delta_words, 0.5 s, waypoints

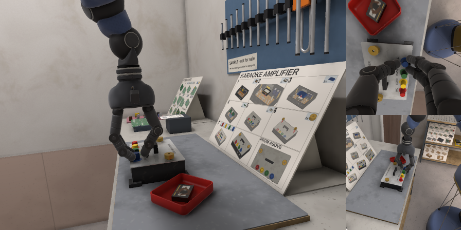R -103 167 523, 0 100 0, -98 0 -21, 12, tips 0 -18 176, 15 16 178, -15 16 178. Base. Camera 252, -1 16 99, 100 7 0

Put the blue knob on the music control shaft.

R left 1 up 20 open 24t500485500i500515500m500515500 B500500500
